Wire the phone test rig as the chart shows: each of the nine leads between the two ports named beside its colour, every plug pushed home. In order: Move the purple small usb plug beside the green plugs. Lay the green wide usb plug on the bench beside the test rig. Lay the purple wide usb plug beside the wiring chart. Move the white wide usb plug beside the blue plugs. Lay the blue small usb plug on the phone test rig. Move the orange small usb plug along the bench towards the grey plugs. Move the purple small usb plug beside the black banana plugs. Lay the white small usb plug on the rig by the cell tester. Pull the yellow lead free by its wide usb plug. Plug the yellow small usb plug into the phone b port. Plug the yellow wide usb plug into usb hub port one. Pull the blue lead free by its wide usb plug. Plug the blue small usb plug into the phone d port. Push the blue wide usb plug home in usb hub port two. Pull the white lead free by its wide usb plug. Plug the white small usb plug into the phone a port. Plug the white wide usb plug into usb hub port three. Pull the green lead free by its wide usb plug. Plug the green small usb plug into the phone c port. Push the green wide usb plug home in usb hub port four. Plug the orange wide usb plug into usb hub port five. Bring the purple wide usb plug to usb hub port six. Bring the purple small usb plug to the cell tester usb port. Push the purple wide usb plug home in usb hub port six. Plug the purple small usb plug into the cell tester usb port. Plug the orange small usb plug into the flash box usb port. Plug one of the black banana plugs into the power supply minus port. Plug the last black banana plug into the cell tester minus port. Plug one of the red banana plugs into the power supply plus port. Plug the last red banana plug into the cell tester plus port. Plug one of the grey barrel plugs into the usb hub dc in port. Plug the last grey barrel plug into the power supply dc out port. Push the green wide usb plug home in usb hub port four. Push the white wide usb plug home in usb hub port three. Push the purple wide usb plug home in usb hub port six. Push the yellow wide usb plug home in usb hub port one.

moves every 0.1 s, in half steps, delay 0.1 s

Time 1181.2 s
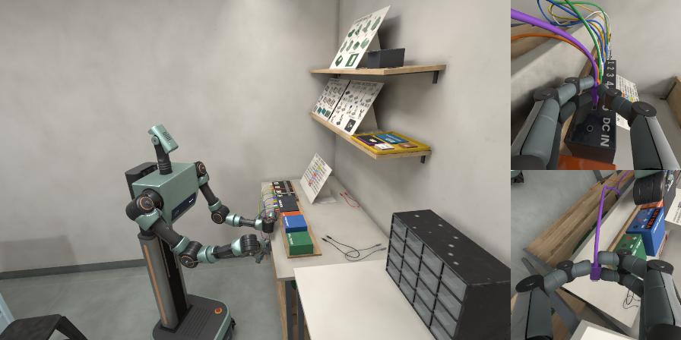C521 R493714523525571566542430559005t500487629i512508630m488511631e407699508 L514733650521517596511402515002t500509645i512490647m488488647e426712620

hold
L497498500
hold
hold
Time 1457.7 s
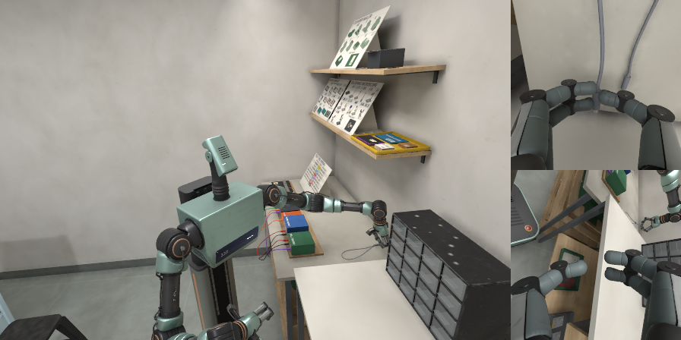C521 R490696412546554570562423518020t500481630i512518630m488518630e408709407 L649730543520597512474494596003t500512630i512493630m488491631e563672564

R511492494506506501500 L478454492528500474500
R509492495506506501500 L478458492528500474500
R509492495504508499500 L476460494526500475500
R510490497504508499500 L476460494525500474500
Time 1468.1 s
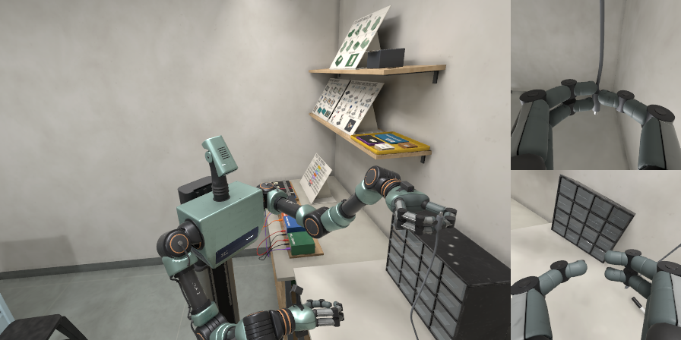C521 R541660388591517538541456421020t500481630i512518630m488518630e446703408 L580578357502500400600500502003t500512630i512493630m488491631e547636460

hold
B496496500
B488487500
R494496502500500500500 B477475500
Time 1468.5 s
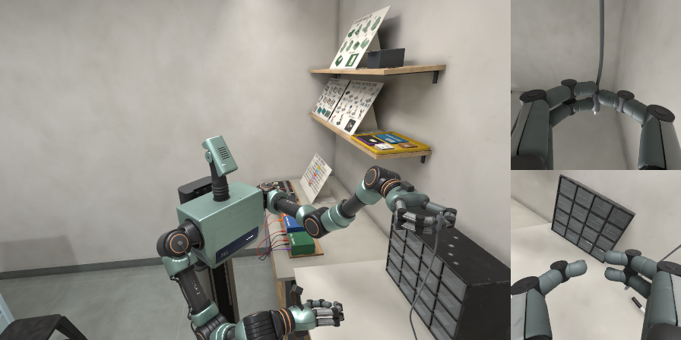C521 R541660388591517538542456421020t500481630i512518630m488518630e446703408 L580579357502500400600500502003t500512630i512493630m488491631e546636460

B468465500
B462459499
B460456499
B461458500
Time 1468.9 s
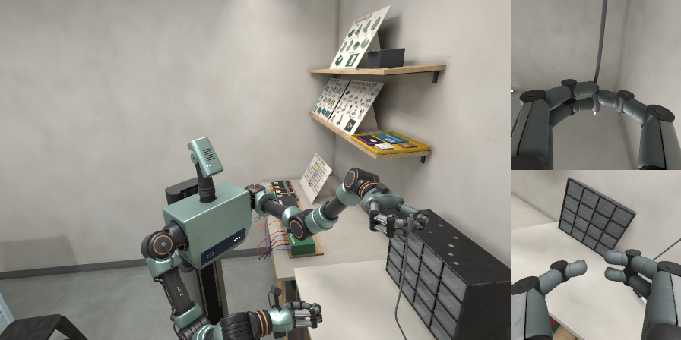C521 R523660388591517538542456421020t500481630i512518630m488518630e428703407 L562578357502500400600500502003t500512630i512493630m488491631e529636460

B467464500
B476474500
B487485500
B495497502
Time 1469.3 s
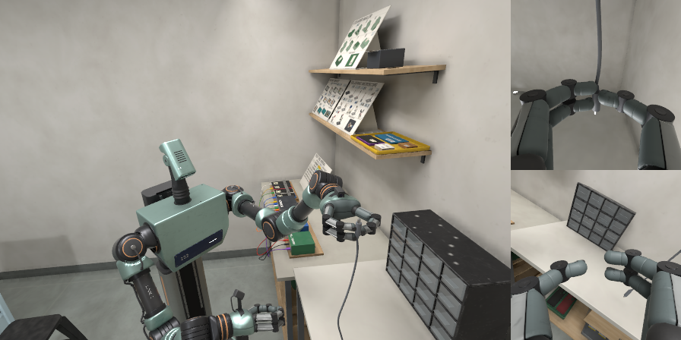C521 R501659387591517538541456420020t500481630i512518630m488518630e408703407 L540578356502500400600499502003t500512630i512493630m488491631e508636459

B496504509
B491508520
B483511532
B476514542
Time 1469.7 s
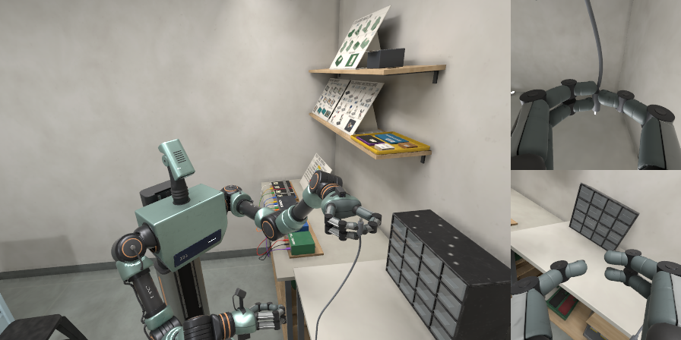C521 R505661391590517540544456422020t500481630i512518630m488518630e409703409 L545580361505500400600500505003t500512630i512493630m488491631e507636464

B471517552
B467520562
B463522568
B460523573
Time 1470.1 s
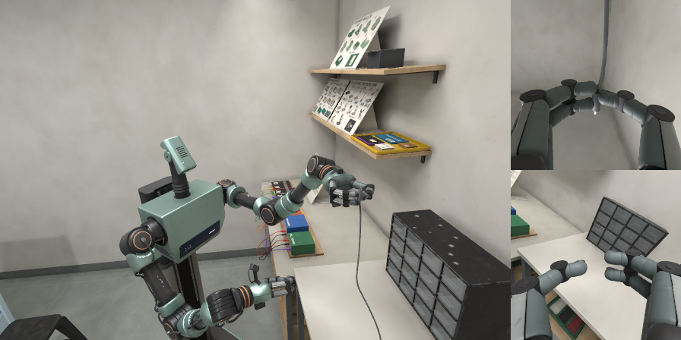C521 R514660420583517553555456429020t500481630i512518630m488518630e417703423 L557578396519500402598500519003t500512630i512493630m488491631e507636492

B458524578
B457525581
B456525581
B456525580
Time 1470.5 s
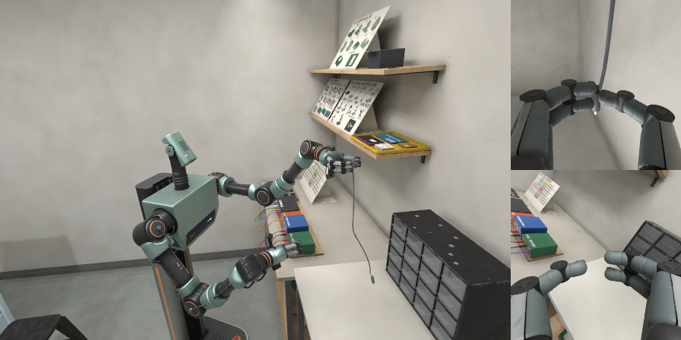C521 R523660466569517570569456443020t500481630i512518630m488518630e428703448 L571579453541500409591500541003t500512630i512493630m488491631e500636535

B456525580
B458524577
B462522571
B465521565
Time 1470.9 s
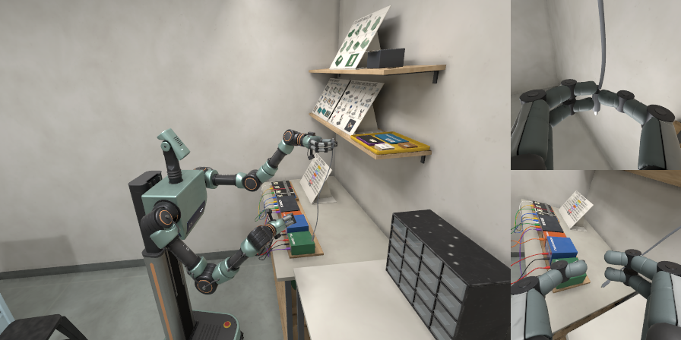C521 R521660514551518584580456460020t500481630i512518630m488518630e432703474 L570578512560500420580500560003t500512630i512493630m488491631e482636575

B470518556
B474516549
B480512538
B486509527
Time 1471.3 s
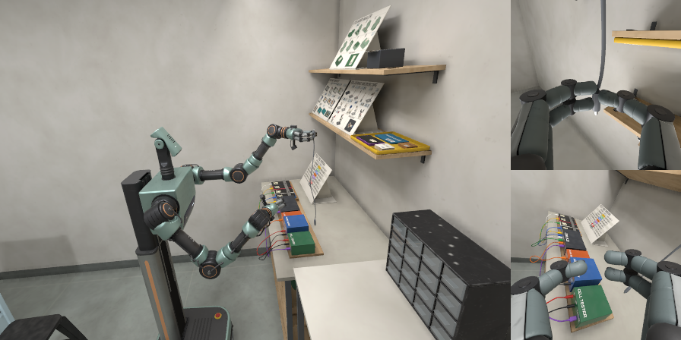C521 R512660548536518592586456475020t500481630i512518630m488518630e432703493 L561578555573499432568500573003t500512630i512493630m488491631e464636602

B492505516
hold
hold
hold
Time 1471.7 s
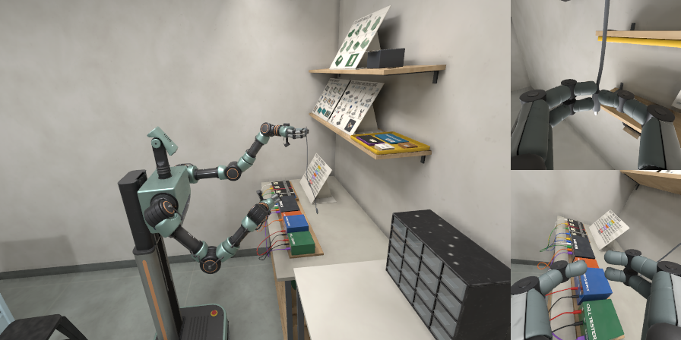C521 R508660559531518593587456479020t500481630i512518630m488518630e431703500 L556578568577499436564500577003t500512630i512493630m488491631e457636610

hold
R494496502
hold
hold
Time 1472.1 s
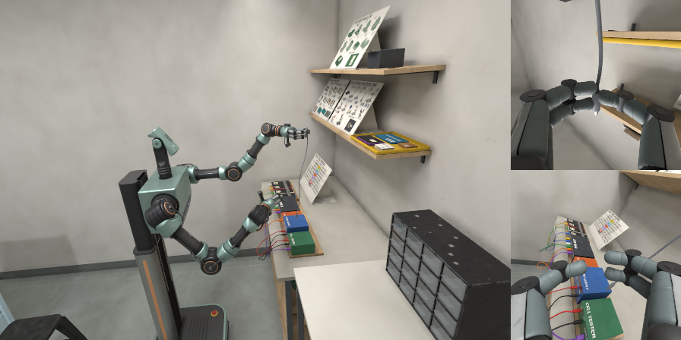C521 R508660558531517593587456479020t500481630i512518630m488518630e431703499 L557578567577500436564500577003t500512630i512493630m488491631e457636609

hold
hold
hold
hold
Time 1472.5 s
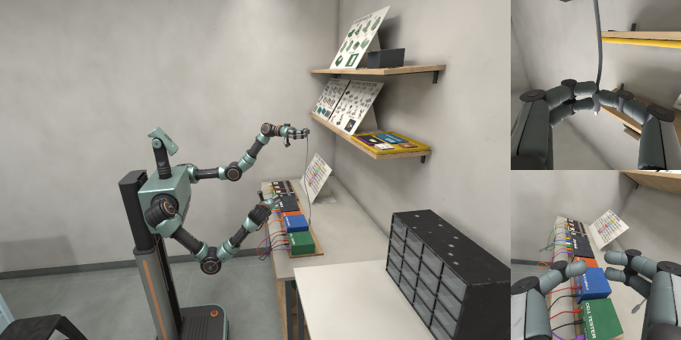C521 R508660558531517593587456479020t500481630i512518630m488518630e431703499 L557579567577500436564500577003t500512630i512493630m488491631e457636609

hold
hold
hold
hold
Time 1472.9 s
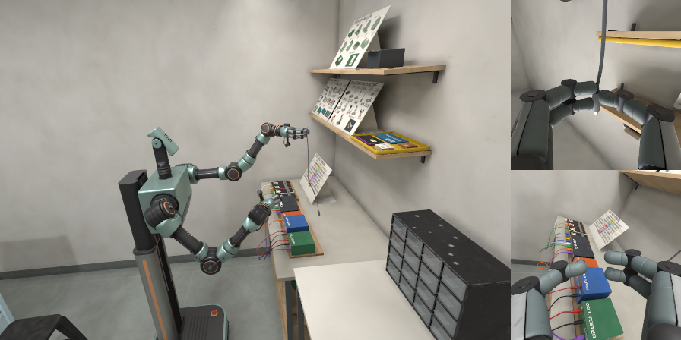C521 R508660558531517593587456479020t500481630i512518630m488518630e431703499 L557578567577500436564500577003t500512630i512493630m488491631e457636609

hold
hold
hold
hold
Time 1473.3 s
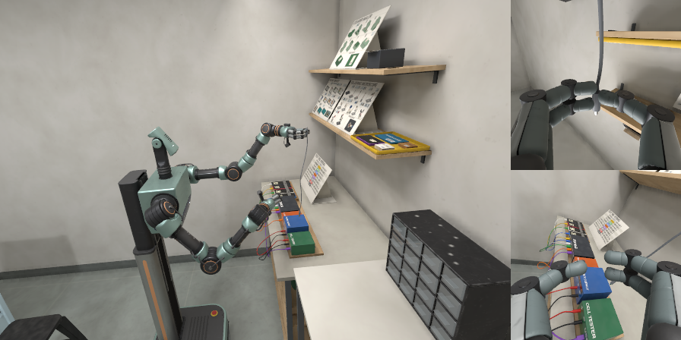C521 R508660558531517593587456479020t500481630i512518630m488518630e431703499 L557578567577500436564500577003t500512630i512493630m488491631e457636609

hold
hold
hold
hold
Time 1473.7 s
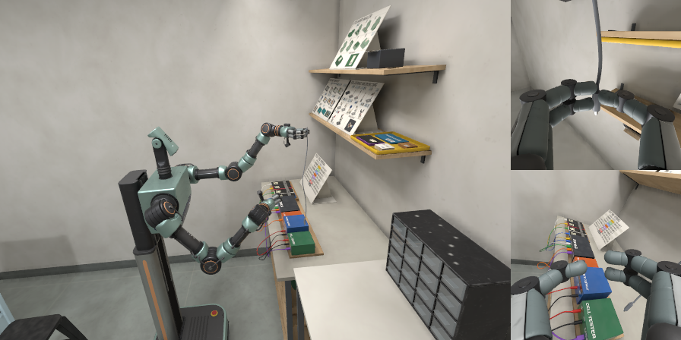C521 R508660558531517593587456479020t500481630i512518630m488518630e431703499 L557578567577500436564500577003t500512630i512493630m488491631e457636609

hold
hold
R526514500506508508500t500499500i500501500m500501500 L494498502
R557532500513514518500 L492498506
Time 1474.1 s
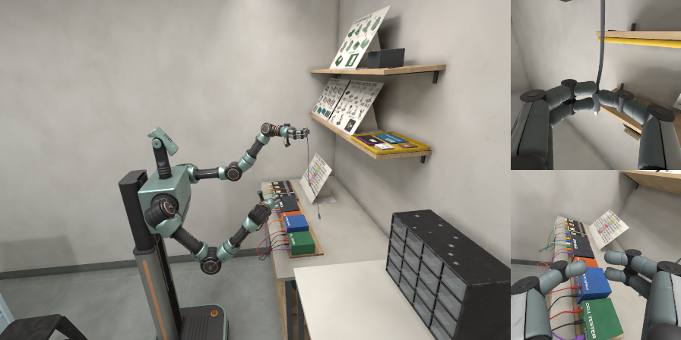C521 R508660558531517593587456479020t500481630i512518630m488518630e431703499 L557578567577500436564500577003t500512630i512493630m488491631e457636609

R571544498516518523500 L491500508
R567546496515518521500 L491500508
R566552495514520523500 L491500508
R562554493514520523500 L489498509
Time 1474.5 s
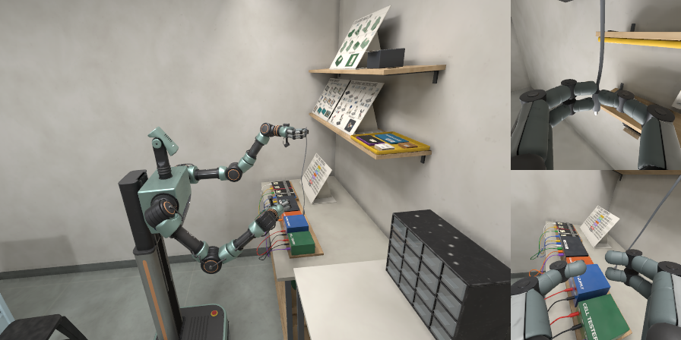C521 R522668557539513591589471466021t500480630i512518630m488519631e431703500 L556579568577500436564500577003t500512630i512493630m488491631e457638610

R559560493512522521500 L488498507500498500500
R558568491511522522500 L489498506
R554570489509522521500 L491500505
R548568489508522519500 L491500508
